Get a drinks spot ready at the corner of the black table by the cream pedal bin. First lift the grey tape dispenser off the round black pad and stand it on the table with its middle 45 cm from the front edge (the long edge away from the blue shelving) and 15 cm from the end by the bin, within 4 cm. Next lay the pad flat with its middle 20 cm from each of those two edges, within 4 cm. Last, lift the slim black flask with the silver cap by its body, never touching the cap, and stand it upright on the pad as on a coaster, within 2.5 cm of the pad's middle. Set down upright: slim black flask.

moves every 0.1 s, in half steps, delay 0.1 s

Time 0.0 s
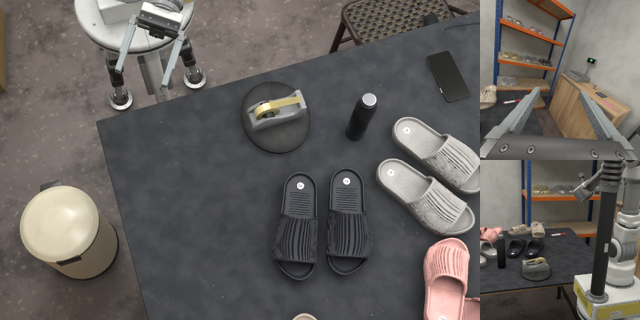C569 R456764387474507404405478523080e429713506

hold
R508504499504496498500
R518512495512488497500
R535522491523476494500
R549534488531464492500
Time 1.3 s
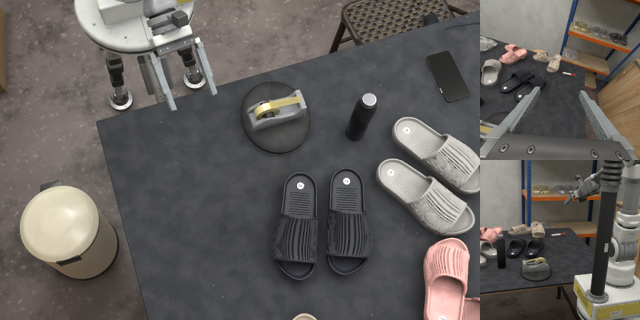C569 R482786384535554424414487451080e430713505

R557578519521446508500
R560592525519442510500
R560598531513440507500
R555600535510440503500
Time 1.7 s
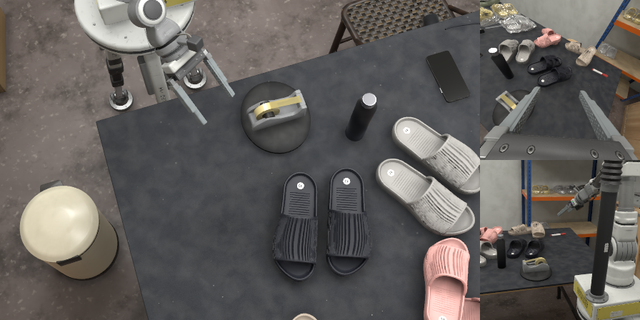C569 R492800387554565447435491424080e434714490

R549602540508442501500
R545602542506444498500
R540600545502446494500
R534600545503450490500
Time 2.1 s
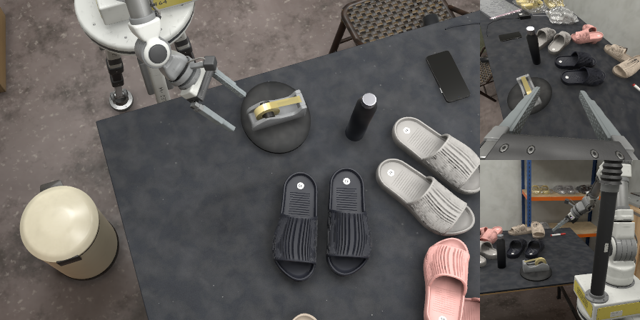C569 R503821395569568476472495404080e438719469

R532600549503452488500
R528600548503452486500
R524594550505456484500
R520586548507460485500
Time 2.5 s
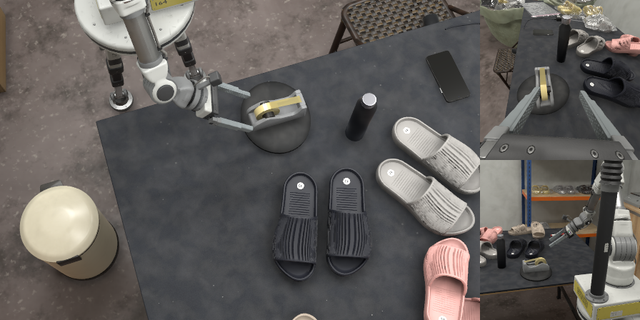C569 R510845406579561507511498401080e440732447

R515564535505472488500
R508542523503482492500
R503520512502490496500
hold
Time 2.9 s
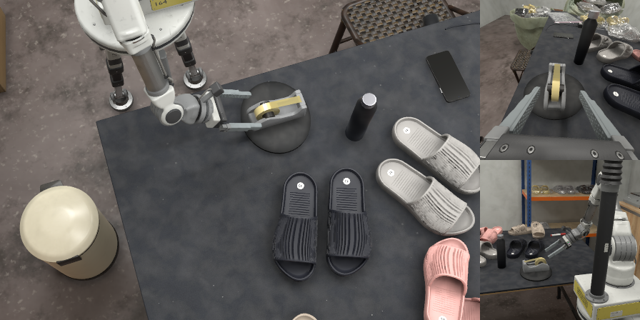C569 R513857413580555524529500404080e441746433

R500500500500500500500
hold
hold
R511502511
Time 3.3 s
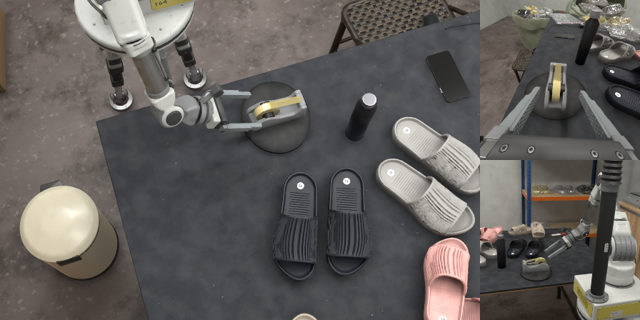C569 R513857413580554525530500405080e441747432

R524508520500498500500
R538526523
R547544520
R555556520
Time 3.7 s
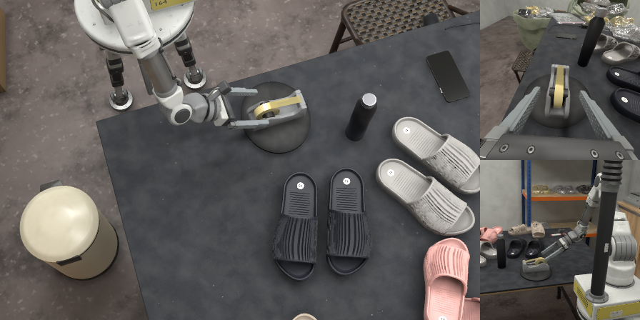C569 R519860417580554526531500405080e443749431

R555556518
R545550516
R535538511
R527530508
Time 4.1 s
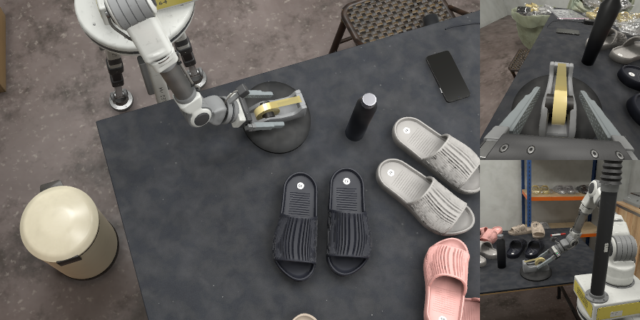C569 R528870420580554526531500405080e449758426

R522522506
R510512505
R504504500
hold
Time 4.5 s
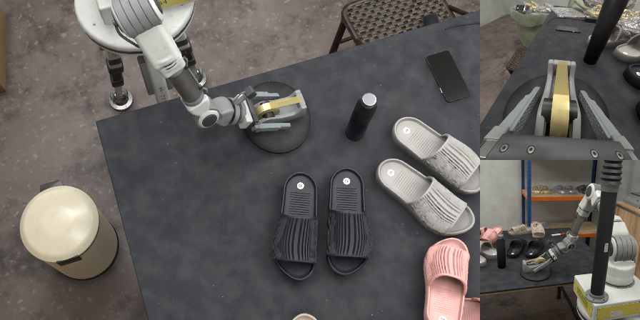C569 R533875421580554526531500405080e452763424

R500500500500500500460
R500500500500500500460
R500500500500500500460
R500500500500500500460
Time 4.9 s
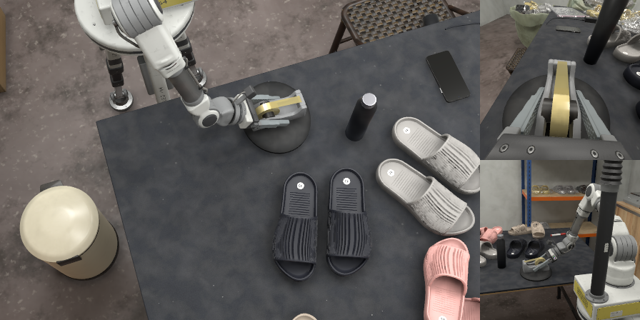C569 R533875421580554526531500405058e452763424

R500500500500500500490
R500500500500500500490
R500500500500500500490
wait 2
R500480498
R497460494500502500500
R488434473500506500500
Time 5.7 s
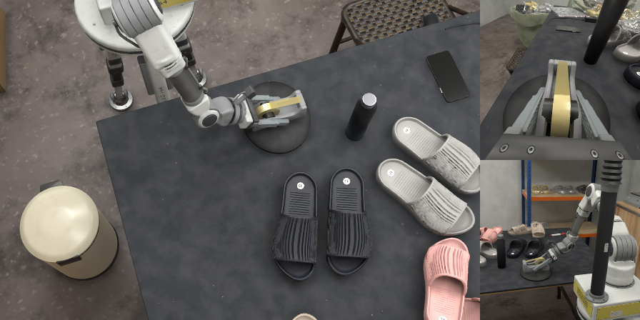C569 R533875421580555526531500405058e452762424

R474428450500512500500
R458446420500520500500
R450476404500526498500
R446494393500528498500
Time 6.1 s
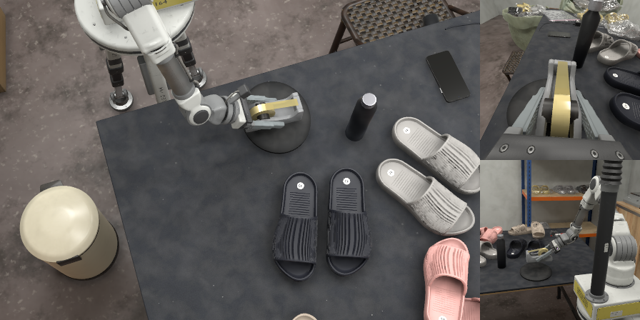C569 R528862412581555519522500403058e447752429

R446500395500526500500
R444500393500526500500
R444500395500528500500
R442500393498528500500
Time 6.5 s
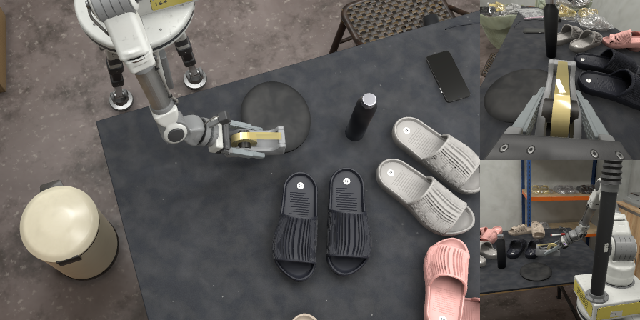C569 R517862390584555503504500400058e440754426

R442500393498528500500
R444500395500528500500
R442500393500528500500
R442500393500528500500
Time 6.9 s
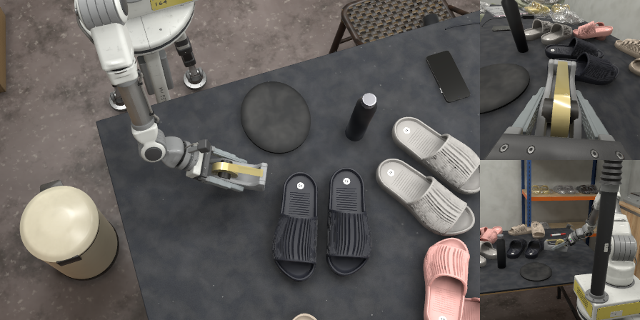C569 R505863368583555486484500401058e435758423

R441500393498528500500
R441498393498528500500
R440500395500528500500
R442504395500528500500
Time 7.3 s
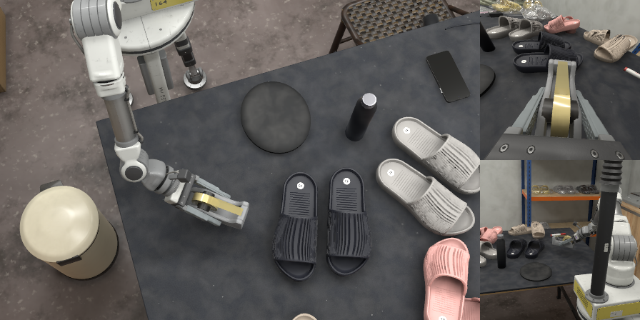C569 R492863346578555470465500406058e431764420

R444510399498528500500
R451530410498524500500
R462550431500518500500
R477556460500512500500
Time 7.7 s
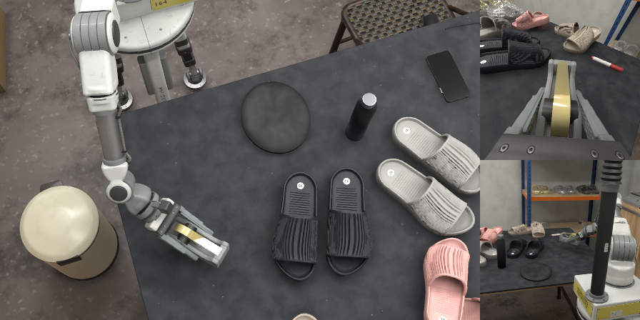C569 R482865327572555458449500414058e430774416

R489544483
R498522496
hold
hold
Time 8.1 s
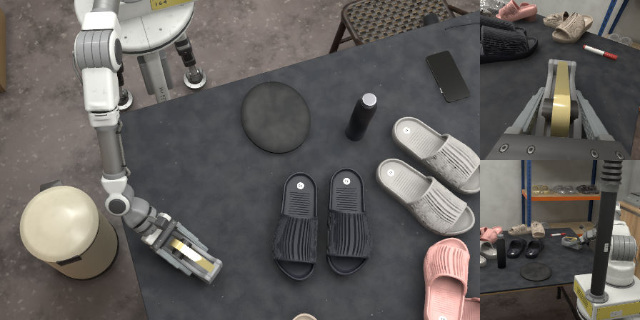C569 R478877319569555453444500417058e429785413

hold
R500506502e504506498
R500516502e506514497
R500520502
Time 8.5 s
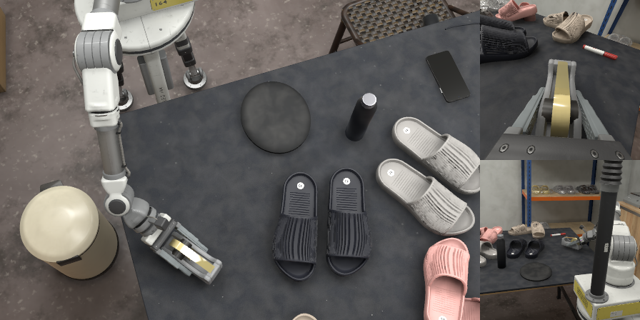C569 R478877319569555453443500418058e429785413

R500516500
R500508500
hold
hold
